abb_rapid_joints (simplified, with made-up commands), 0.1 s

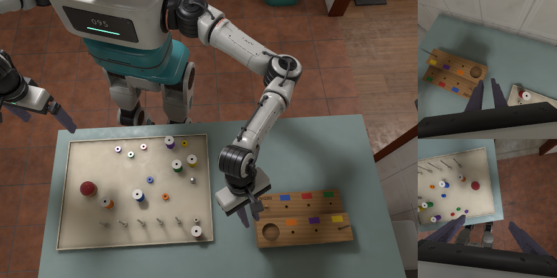R joints 110 22 -85 91 -70 102 -108, 435 -68 243, 0 0 -100, 0 -100 0, 128. L joints 88 69 -76 86 67 -91 -119, 537 531 148, 27 29 -92, 73 -69 0, 23. Torso joints 391. Base. Camera 691 455 1030, -37 -10 -92, -25 97 0
T_ROB_R: MoveAbsJ [110.4,22.0,-84.5,90.6,-70.5,102.5,-108.3], v10, fine, tool0;
T_ROB_R: g_MoveTo 128.0;
T_ROB_L: MoveAbsJ [87.6,68.6,-75.8,85.8,67.5,-91.2,-118.9], v10, fine, tool0;
T_ROB_L: g_MoveTo 22.6;
Set_torso [391.3];
Set_base [0.0,0.0,0.0];

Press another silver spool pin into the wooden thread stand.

T_ROB_R: MoveAbsJ [110.5,22.0,-84.5,90.5,-70.4,102.5,-108.3], v10, fine, tool0;
T_ROB_L: MoveAbsJ [88.1,63.6,-76.4,88.1,68.3,-93.7,-112.9], v400, fine, tool0;
Set_torso [390.5];
